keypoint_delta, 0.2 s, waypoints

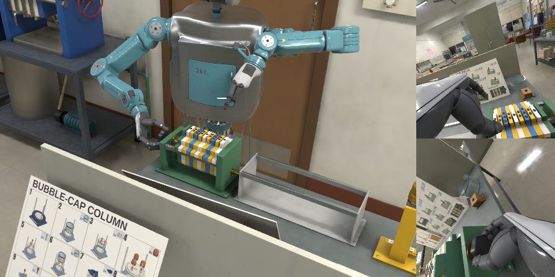R -145 860 1377, 86 -1 -52, -34 73 -59, 43, tips 13 16 124, 21 74 125, 4 75 125. L 83 672 1296, -41 91 -7, 23 17 96, 42, tips 15 -8 124, 15 -85 126, 6 -43 74. Base. Camera 961, 1 53 85, 100 -2 0

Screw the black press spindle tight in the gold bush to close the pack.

R499500498485502475517502528t507534491i499480495m500491498 L500500500500500495502501504t500500500m500500499 B500500500
